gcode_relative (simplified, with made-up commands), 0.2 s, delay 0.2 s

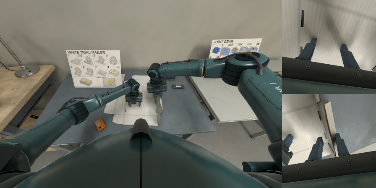R 487 -112 119, -1 -21 -98, -4 -98 21, 31. L 493 46 15, 0 0 -100, -1 -100 0, 60. Base. Head 0 50. Camera 105 0 603, 64 0 -76, 0 -100 0

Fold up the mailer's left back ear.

T1 G91 G1 X0.7 Y14.6 Z12.5 A3.1 B-0.2 C0.2 S60.3
T2 G91 G1 X14.5 Y18.7 Z28.8 A-0.4 B0.0 C-1.2 S48.6
